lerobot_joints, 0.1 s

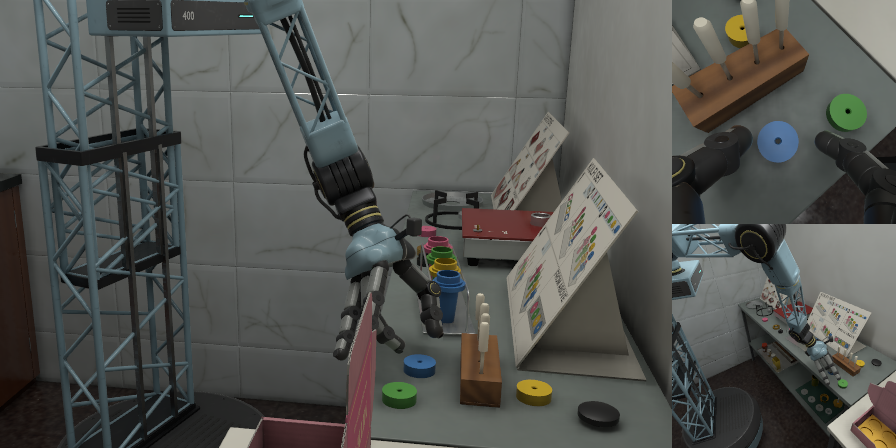R joints 42 82 23 98 15 -38 50, 749 -280 64, 57 -25 -79, -37 -93 3, 59, tips 0 -42 176, 30 123 159, 0 40 178, -30 123 159. Torso joints 837. Camera 1111 -1269 527, -43 86 -27, 89 45 0
{"j1.pos": 41.8, "j2.pos": 82.0, "j3.pos": 22.9, "j4.pos": 98.1, "j5.pos": 15.1, "j6.pos": -37.8, "j7.pos": 50.3, "grip.pos": 39, "thumb_x.pos": 0.0, "thumb_y.pos": -42.3, "thumb_z.pos": 176.0, "index_x.pos": 30.3, "index_y.pos": 122.7, "index_z.pos": 158.8, "middle_x.pos": 0.0, "middle_y.pos": 40.3, "middle_z.pos": 178.4, "ring_x.pos": -30.3, "ring_y.pos": 122.7, "ring_z.pos": 158.9, "t1.pos": 836.5}

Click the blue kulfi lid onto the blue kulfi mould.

{"j1.pos": 41.6, "j2.pos": 82.4, "j3.pos": 22.9, "j4.pos": 97.7, "j5.pos": 15.1, "j6.pos": -37.9, "j7.pos": 50.3, "grip.pos": 39, "thumb_x.pos": 0.0, "thumb_y.pos": -42.6, "thumb_z.pos": 175.9, "index_x.pos": 30.3, "index_y.pos": 125.1, "index_z.pos": 157.2, "middle_x.pos": 0.0, "middle_y.pos": 40.6, "middle_z.pos": 178.4, "ring_x.pos": -30.3, "ring_y.pos": 125.0, "ring_z.pos": 157.2, "t1.pos": 836.3}
